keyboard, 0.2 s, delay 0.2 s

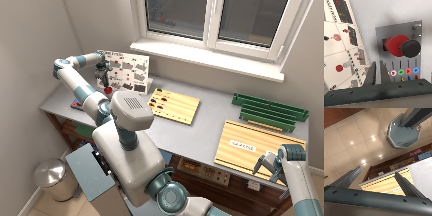R 419 997 392, 0 100 0, -60 0 80, 128. L -470 1218 1262, -2 100 2, -36 1 -93, 14. Base. Camera 1330, -3 77 64, 100 4 0

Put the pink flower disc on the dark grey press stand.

L> d42 r1 s22 z3
